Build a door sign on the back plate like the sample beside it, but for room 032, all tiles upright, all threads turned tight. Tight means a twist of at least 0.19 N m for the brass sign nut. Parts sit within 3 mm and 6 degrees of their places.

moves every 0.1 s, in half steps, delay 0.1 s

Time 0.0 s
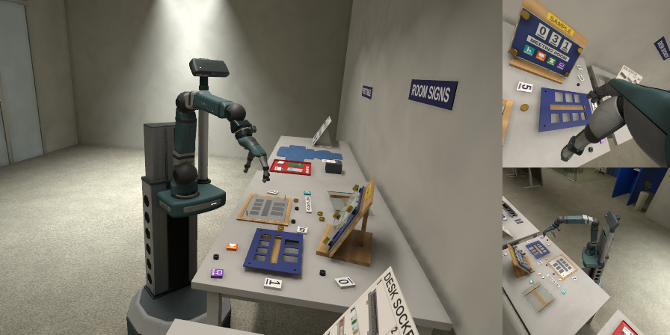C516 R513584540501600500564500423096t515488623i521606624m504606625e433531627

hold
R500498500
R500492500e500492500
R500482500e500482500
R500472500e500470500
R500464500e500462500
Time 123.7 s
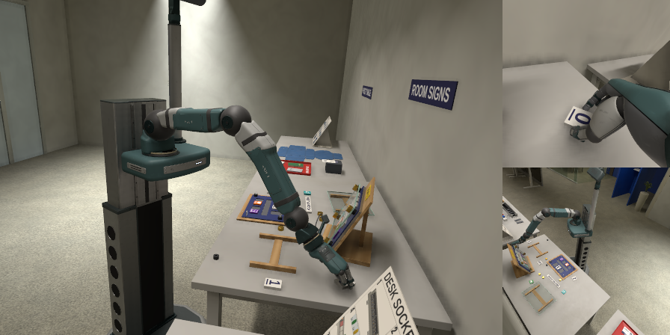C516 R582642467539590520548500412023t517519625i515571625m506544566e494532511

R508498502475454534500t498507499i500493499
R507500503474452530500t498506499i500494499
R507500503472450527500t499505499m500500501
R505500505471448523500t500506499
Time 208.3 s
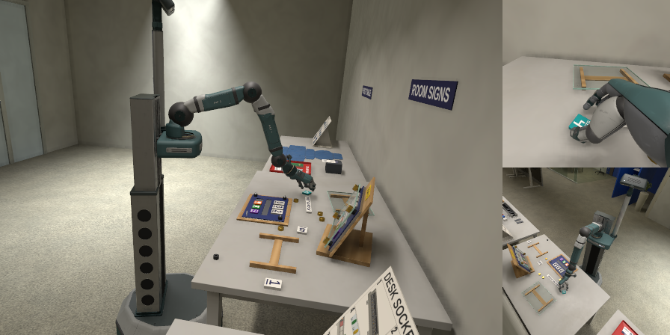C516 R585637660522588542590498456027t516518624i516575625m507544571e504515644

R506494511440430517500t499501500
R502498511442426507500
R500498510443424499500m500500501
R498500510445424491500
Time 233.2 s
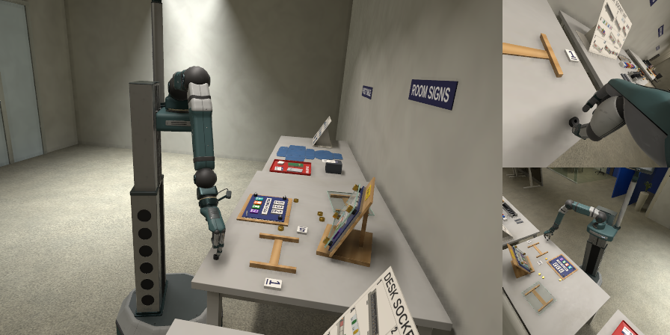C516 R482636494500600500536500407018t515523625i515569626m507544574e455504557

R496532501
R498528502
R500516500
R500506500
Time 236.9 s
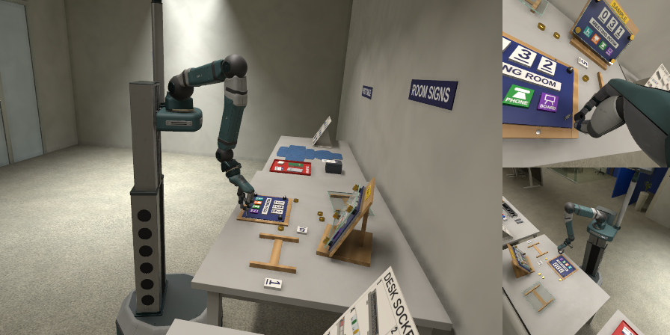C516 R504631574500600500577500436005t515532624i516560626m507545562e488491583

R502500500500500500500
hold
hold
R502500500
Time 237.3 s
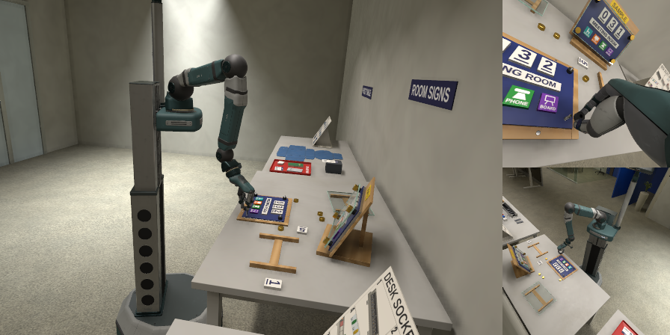C516 R504631575500600500577500436005t517532624i516560626m507545562e488491584

hold
hold
hold
R504504509500498500500
R511506518500494500500
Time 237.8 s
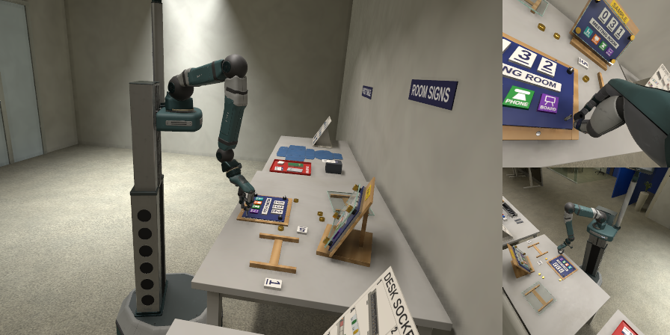C516 R505631575500600500577500436005t517532624i516560626m507545562e488491584

R509508516
R505510507
R500510502
R500508500
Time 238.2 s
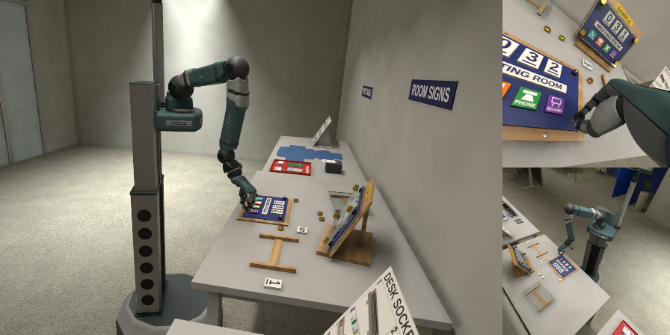C516 R506633577500600500579500438005t517532624i516560626m507545562e490493585

R500506500
hold
Rt500511497
hold
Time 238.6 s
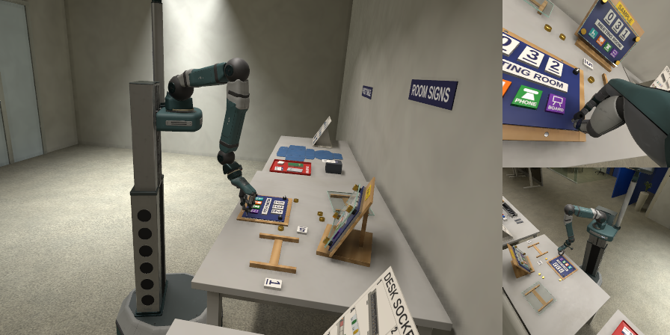C516 R506634577500600500579500438005t517532624i516560626m507545562e490494585

hold
hold
R500508502
R500516502
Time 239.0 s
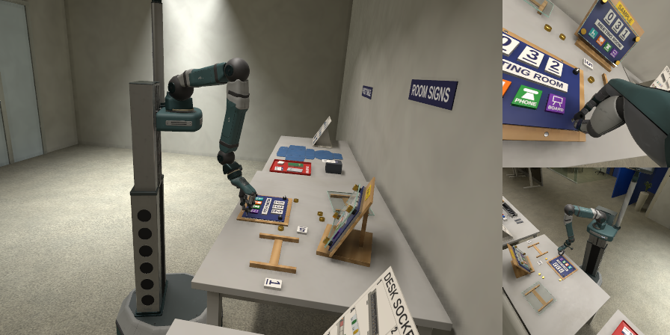C516 R506634577500600500579500438005t516532624i516560626m507545562e490494585

R500522500
R500520500
R500514500
hold
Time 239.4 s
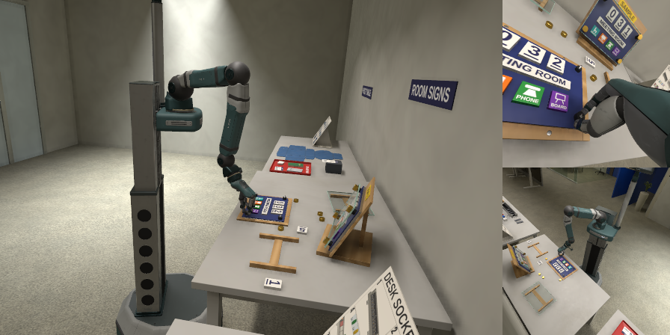C516 R506638577500600500579500438005t516532624i516560626m507545562e491498584

R500500500
hold
hold
hold
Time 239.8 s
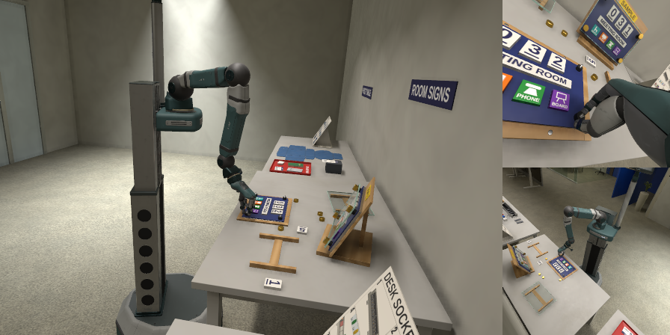C516 R506638577500600500579500438005t516532624i516560626m507545562e491498584

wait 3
Rt500505499i501494498
Rt500499500i500499500
Rt500498500i500502500
Rt500496500i499504500
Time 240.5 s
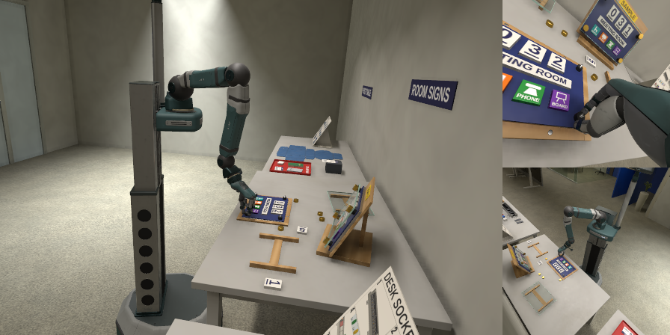C516 R506638577500600500579500438008t516530625i516561626m507545562e491498584

R498500500t500493499i499510499m500500502
Rt500494500m500499507
Rt500498500i500505499m500499505
Rm500499508
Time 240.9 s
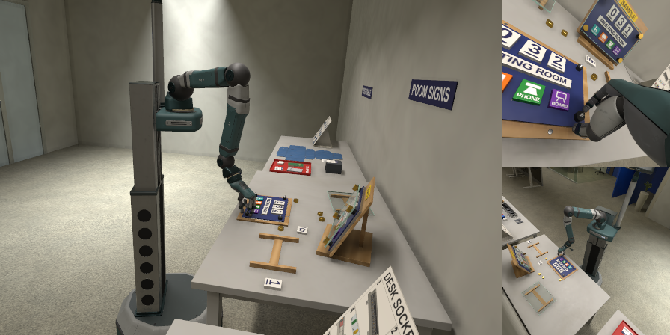C516 R506638577500600500579500438017t516524624i515570625m507544567e491498584

Ri500499500
Rm500500502
R500492500i500499500m499500502
R500480500i500499500m499500502
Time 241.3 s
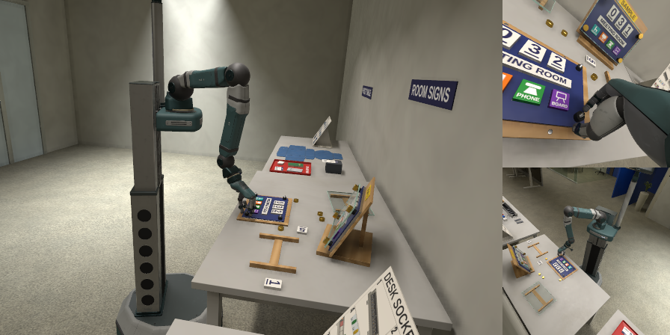C516 R506638577500600500579500438016t516525624i515569625m507544572e491498584

R500470500
R500470502
R500476500m500500501
R500488500
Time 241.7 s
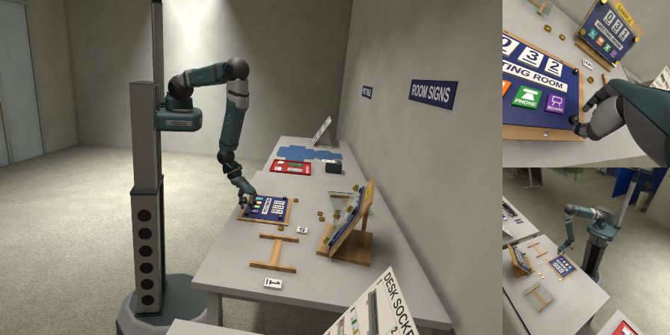C516 R506632577500600500579500438016t516525624i515569625m506543574e490492585

R500496500
hold
hold
B503500505
B511500518
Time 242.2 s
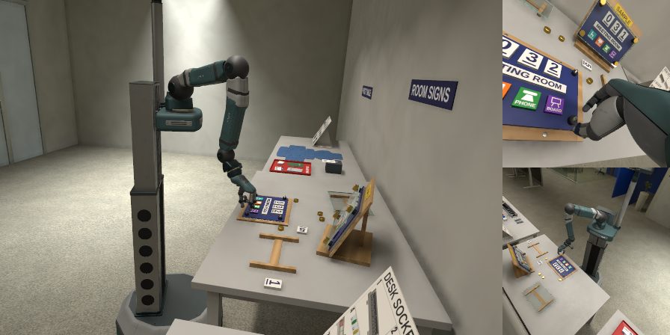C516 R506632577500600500579500439016t516525624i515569625m506543574e490492585

B522501538
R506502503 B532502554
B537502562
B537502560
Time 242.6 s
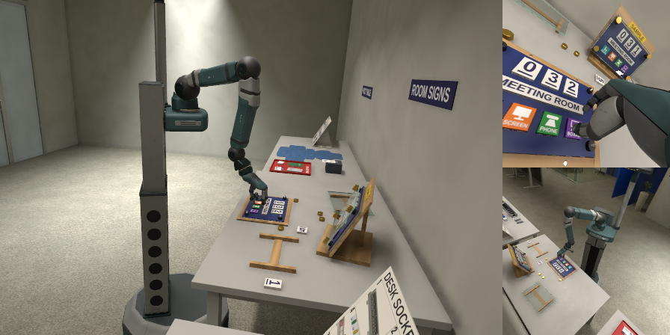C516 R524632593500600500586500450016t516525624i515569625m506543574e507492599

B532501552
B522501536
R498498500500500500500 B510500516
hold
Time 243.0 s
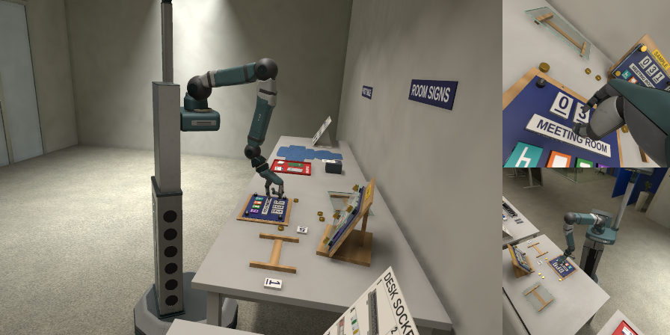C516 R538632608500600500591500460016t516525624i515569625m506543574e520492612

R496498497
hold
hold
hold
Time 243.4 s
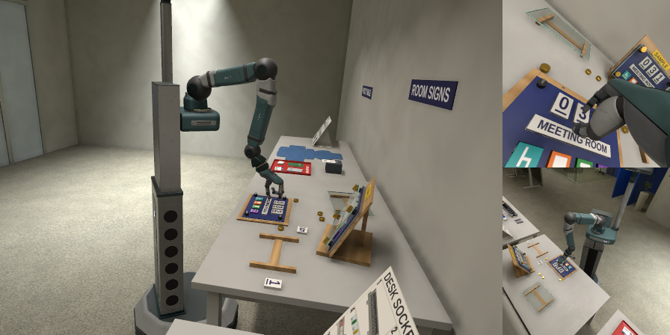C516 R537632607500600500591500459016t516525624i515569625m506543574e519492611

hold
R511500498509514496500t499493500i500506500
R527500499520528492500t499484500i500515500
R538498501529540487500
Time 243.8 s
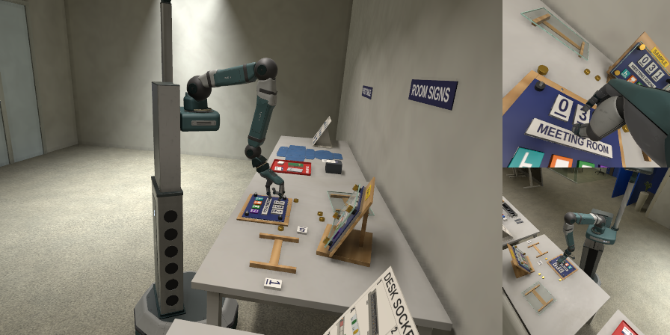C516 R540632607503600506587501451025t515519624i515575625m506543574e519492611

R545498500534548482500t500490500
R551500502538554481500
R552500504540554481500
R552500506540554481500
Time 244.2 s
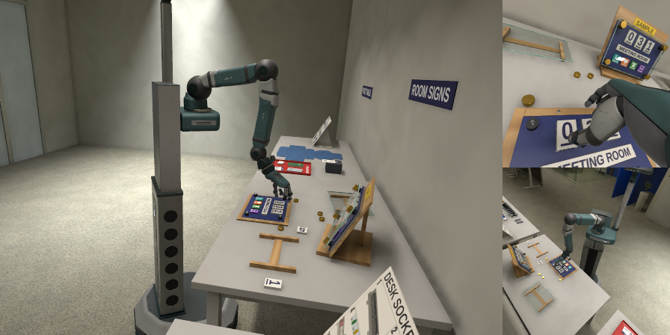C516 R550632609521594528565508424039t515509624i515584625m506543574e520493613

R551500508540552481500
R551500510542552482500
R551502512542552482500
R553502512544552482500
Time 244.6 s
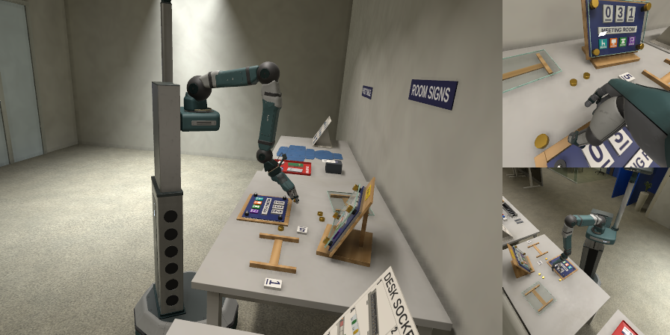C516 R562631611546579541536526410039t515509624i515584625m506543574e522496616

R554502514544552484500
R553502518546550484500
R555502521546550484500
R555502523546550484500
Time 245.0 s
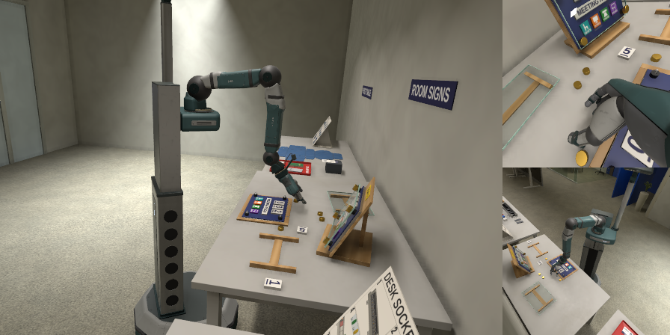C516 R574631615569559542508552415039t515509624i515584625m506543574e525499621

R554502525547550487500
R554502527547550487500
R556500529547550487500
R557502531549550489500
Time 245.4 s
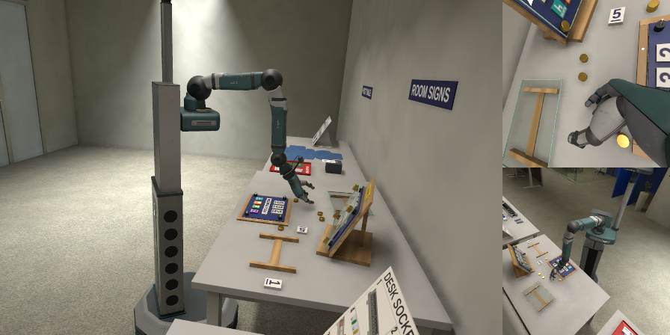C516 R586631620587539531488577438039t515509624i515584625m506543574e527503628

R557502533549548491500
R556500535549548491500
R552500536546546493500
R545500531540538495500
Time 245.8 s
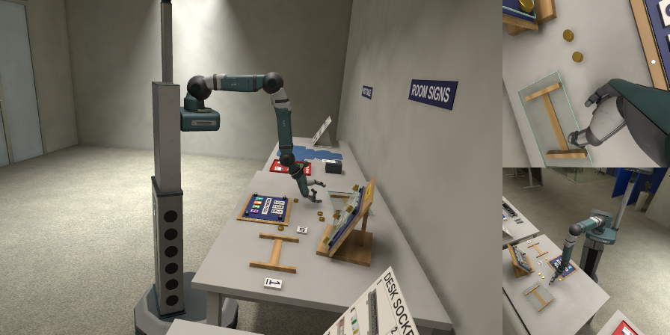C516 R598630626596526511478594473039t515509624i515584625m506543574e529506635

R534498525529528495500
R519498516517516497500
hold
hold
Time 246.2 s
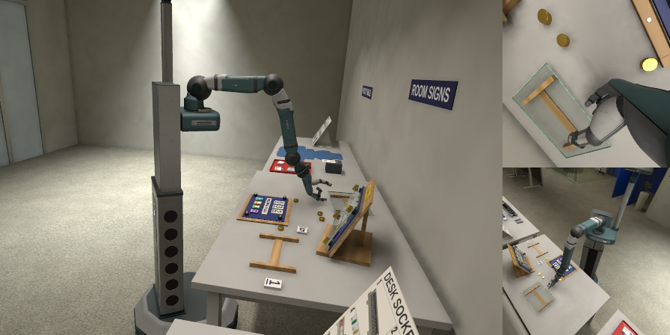C516 R603630629597523501477597490039t515509624i515584625m506543574e529507638

hold
hold
R507510497
R513520496
R519522496
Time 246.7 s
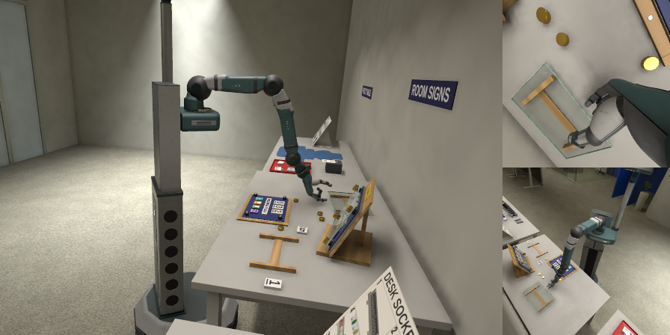C516 R604632629597523501477597490039t515509624i515584625m506543574e529509638

R525516497
R527508497
R531502500i500501500
R533502500i500502500
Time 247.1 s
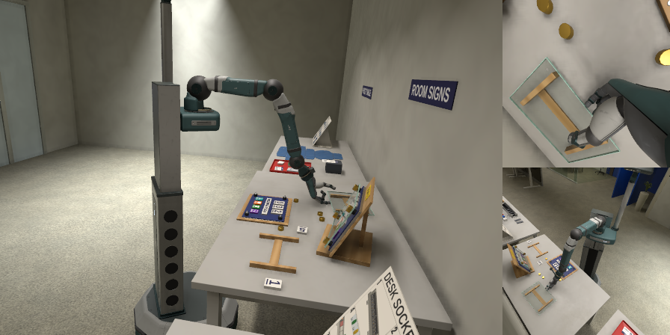C516 R609634629597523501477597490039t515509624i515583625m506543574e529514638

R530502502
R520502502i500503500
hold
R502502500500500500500i500504500
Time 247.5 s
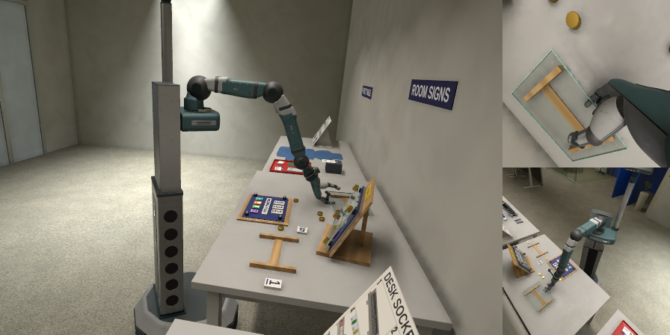C516 R613634629597523501477597490039t515509624i515583625m506543574e529515638

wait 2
Rt500505500i500497500
Ri500496500
Ri500501500
Rt500504500i500502500
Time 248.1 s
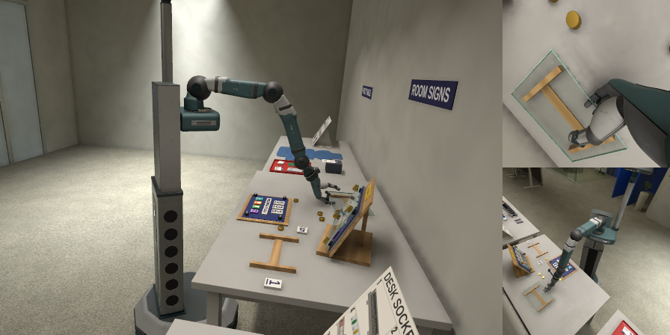C516 R614634629597523501477597490034t515513624i515580626m506543574e529516638

Rt500504500
R500500500
Rt500504500
Rt500504500
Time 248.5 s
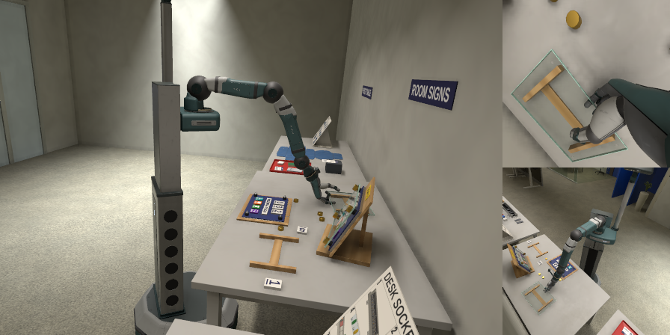C516 R614634629597523501477597490030t515517624i515582626m506543574e529516638

Rt500504500
Rt500504500
Rt500504500
Rt500504500
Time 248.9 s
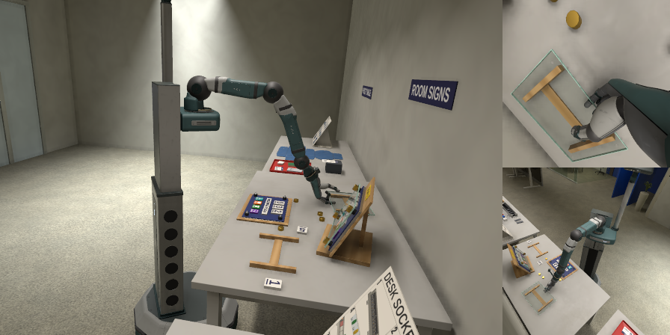C516 R614634629597523501477597490025t515522625i515582626m506543574e529516638

Rt500504500
Rt500504500
Rt500504500
Rt500504500
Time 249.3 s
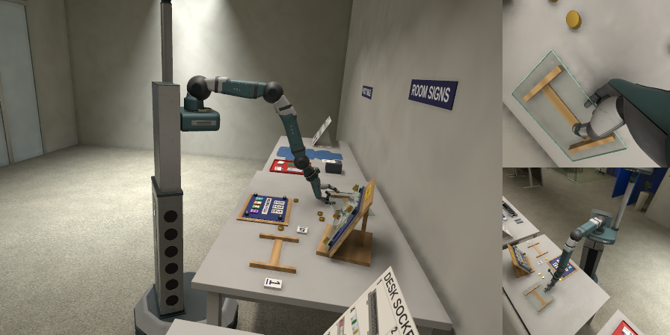C516 R614634629597523501477597490021t515527625i515582626m506543574e529516638

Rt500504500
Rt500504500
Rt500503500
Rt500503500
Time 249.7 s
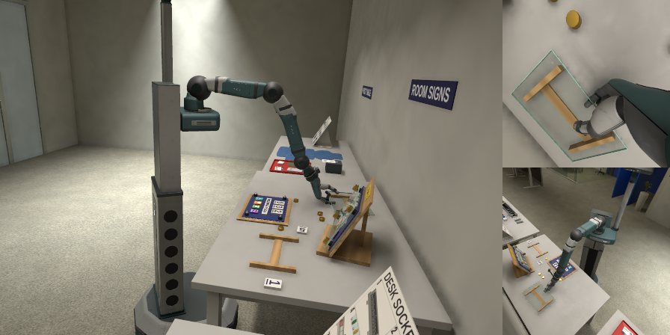C516 R614634629597523501477597490016t515531625i515582626m506543574e529516638

Rt500504500
hold
Rt500504500
Rt500504500
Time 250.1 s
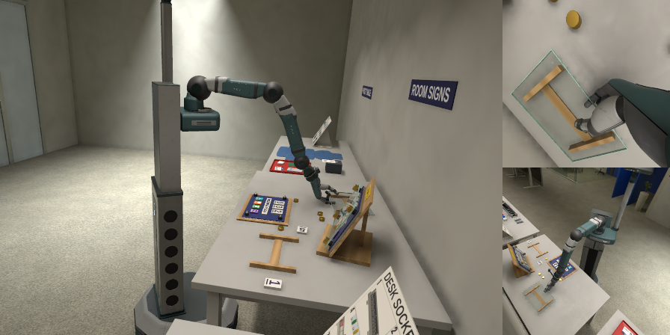C516 R614634629597523501477597490012t516535625i515582626m506543574e529516638

Rt500504500
Rt500504500
Rt500504500
Rt499504500
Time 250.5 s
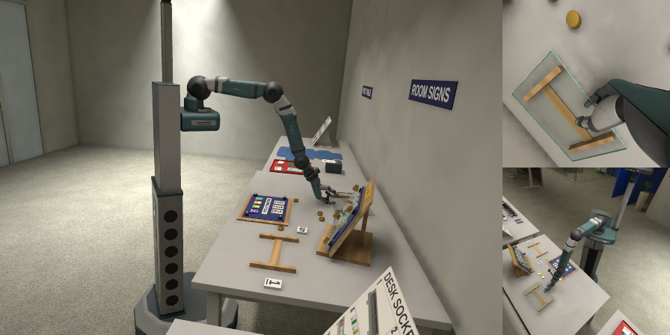C516 R614634629597523501477597490007t516540625i515582626m506543574e529516638

Rt500501499i500498500
Rt500505497i500493499m500500498
Rt501509495i501487498m500500497
Rt501512495i501485498m500500497
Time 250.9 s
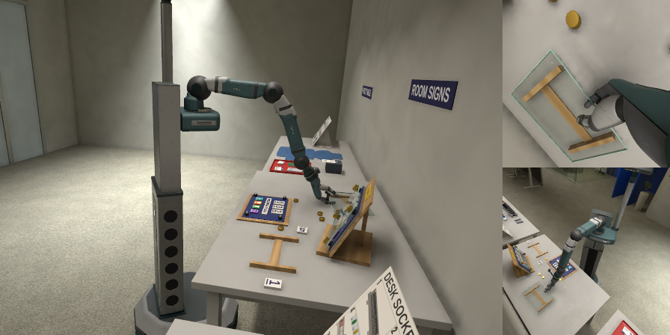C516 R614634629597523501477597490000t516546622i515576625m506543572e529516638

Rt501508497m500500497
Rt501506499i501492499m500500497
Rt500505499i501493499m500500497
Rt500506499i501493499m500500497
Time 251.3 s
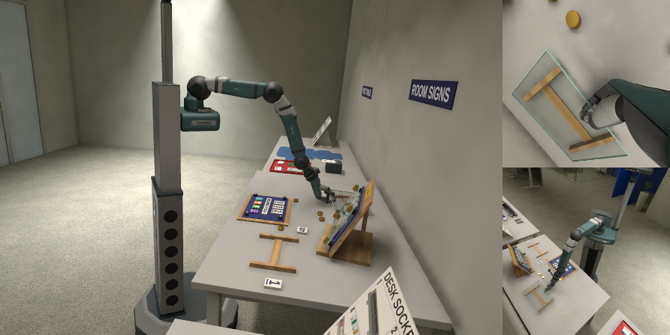C516 R614634629597523501477597490000t517553620i516568624m506543569e529516638

R500496498t500507499i501491498m500500497
R503484493501502506500m500500497
R507468487502502511500t500507498i501490498m500500497
R513452486501502516500t500508497
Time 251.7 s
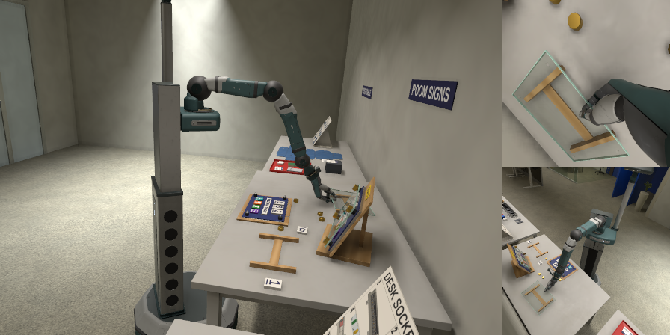C516 R614631627596527500474596491000t517554622i516568625m506544566e529512637

R518444489502500521500m500501498
R527438495502500523500i501489497m500501498
R533438498502500523500t500509496
R536440501502500523500
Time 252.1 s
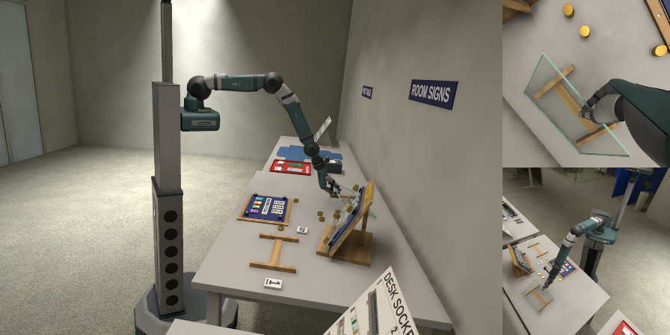C516 R619620626591541501459591492000t517554622i516568625m506545564e529503637

R535442501502500521500t500510496i501487497
R522434500501500515500
R508426500
R498422500
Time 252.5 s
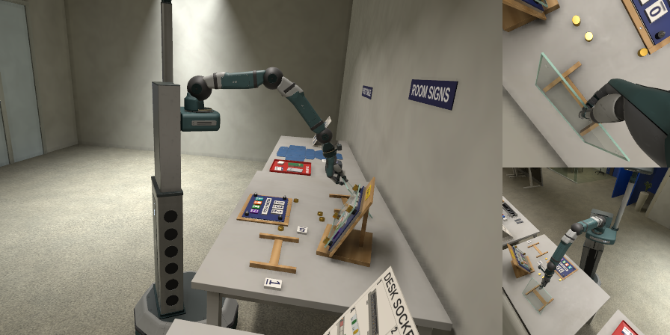C516 R624607626586551501450586493000t517552623i515568625m506545564e527497637

R494426499t500513495
R496436499
R498452500
R498472500
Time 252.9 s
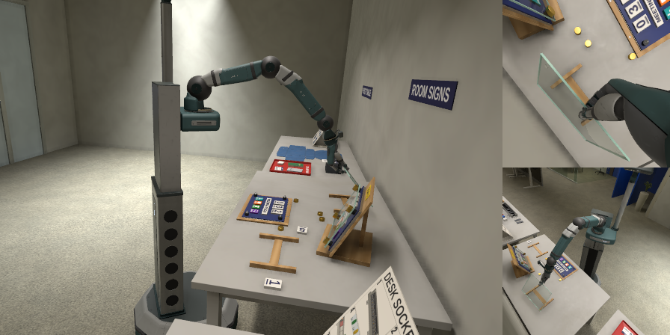C516 R623595626586550501450586493000t516553623i515568625m506546563e524487637

hold
hold
hold
B496500503
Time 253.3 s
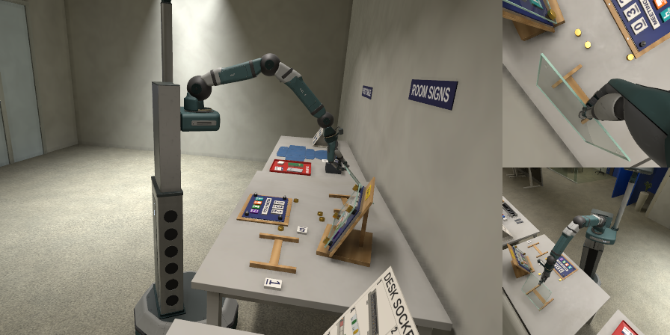C516 R623593626586550501450586493000t516553623i515568625m506546563e524486637

R500498502 B485500514
B468499528
R493494503 B453498541
B445498546
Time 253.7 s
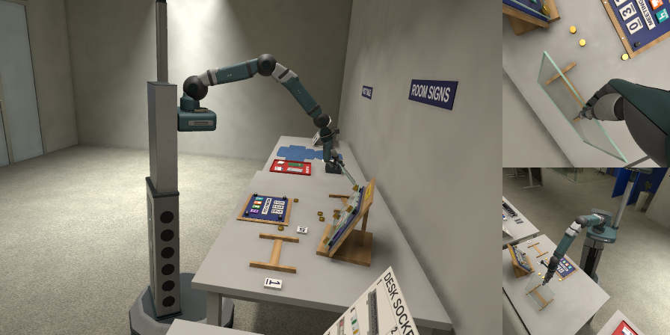C516 R613594636586551507450586489000t517553623i515568625m506546563e514486640

B443498548
Rt500513494 B447498546
B458499538
B473499525
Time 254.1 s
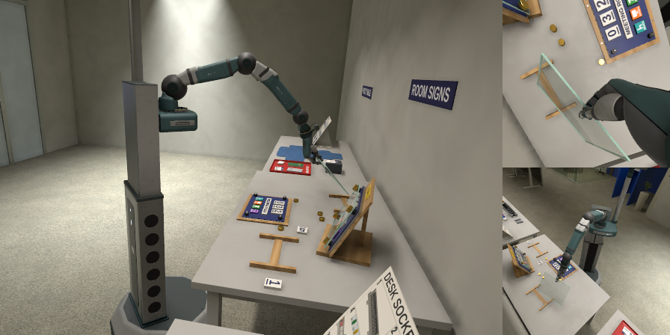C516 R592593650584550519452586483000t517553623i515569625m506546563e494486642

hold
R508504500
R506504499
hold
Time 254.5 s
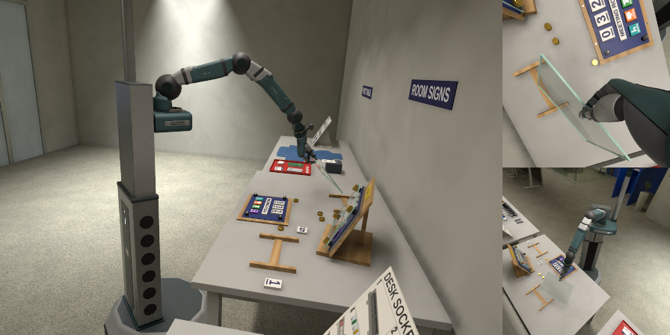C516 R591594652584551520452586482000t517553623i515568625m506545563e491486641

hold
Rt499513494i502487497
hold
hold
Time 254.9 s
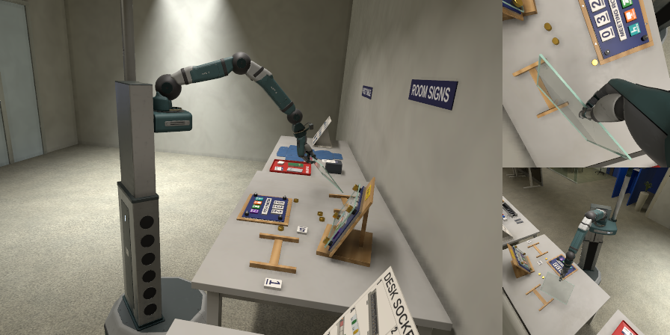C516 R590594652584550520452586482000t516553623i515569625m506545563e491486642

hold
R485498485500502500500
R472498468500504500500
R458498451500508498500
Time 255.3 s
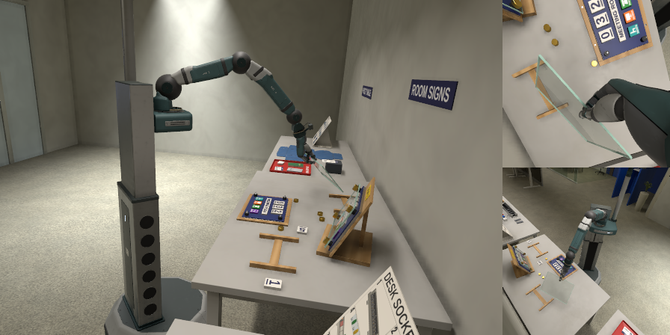C516 R587593649584551519452586483000t516554623i515569625m506545563e491483640

R446498441500510498500
R437498435500510500500
R433498434500510500500
R431498434500512500500
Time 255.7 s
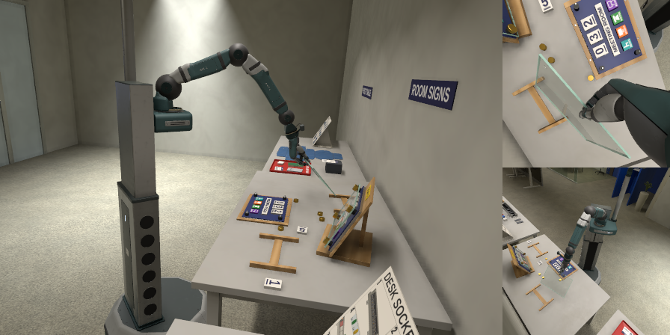C516 R575593636586550513451586486000t516554623i515569625m506545563e487475635

R427498435500512500500
R425498437500512500500
R422500438500512500500
R421500442500512500500
